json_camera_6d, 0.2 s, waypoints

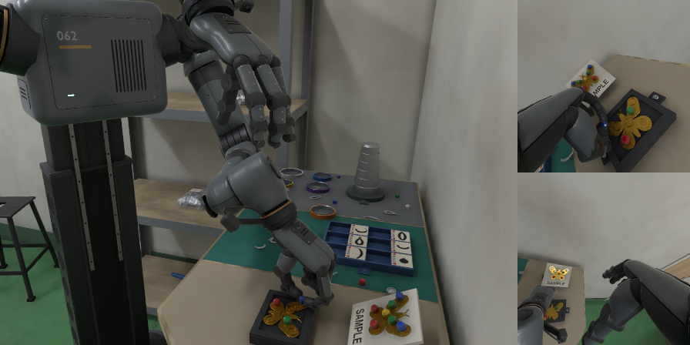R -12 -62 498, -1 94 33, 63 26 -73, 96, tips 17 -13 122, 29 106 123, 6 107 125, -18 107 121. L 77 215 649, -1 94 33, -87 -18 46, 0, tips 17 -33 107, 25 -55 109, 6 -45 63, -14 -43 56. Base. Camera 440, 1 -94 -33
{"right": {"position": [-0.012, -0.062, 0.498], "rotation": [0.773, -0.203, 0.601, 0.634, 0.262, -0.728], "gripper": 0.096, "thumb": [0.017, -0.013, 0.122], "index": [0.029, 0.106, 0.123], "middle": [0.006, 0.107, 0.125], "ring": [-0.018, 0.107, 0.121]}, "left": {"position": [0.077, 0.215, 0.649], "rotation": [-0.495, 0.285, -0.821, -0.869, -0.176, 0.463], "gripper": 0.000, "thumb": [0.017, -0.033, 0.107], "index": [0.025, -0.055, 0.109], "middle": [0.006, -0.045, 0.063], "ring": [-0.014, -0.043, 0.056]}, "base": [0.000, 0.000, 0.000]}

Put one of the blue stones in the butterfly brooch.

{"right": {"position": [-0.012, -0.062, 0.498], "rotation": [0.773, -0.203, 0.601, 0.634, 0.262, -0.728], "gripper": 0.096, "thumb": [0.017, -0.013, 0.122], "index": [0.029, 0.106, 0.124], "middle": [0.006, 0.107, 0.125], "ring": [-0.018, 0.107, 0.121]}, "left": {"position": [0.077, 0.217, 0.650], "rotation": [-0.494, 0.285, -0.821, -0.869, -0.175, 0.463], "gripper": 0.000, "thumb": [0.018, -0.039, 0.106], "index": [0.024, -0.050, 0.105], "middle": [0.006, -0.045, 0.063], "ring": [-0.013, -0.043, 0.056]}, "base": [0.000, 0.000, 0.000]}
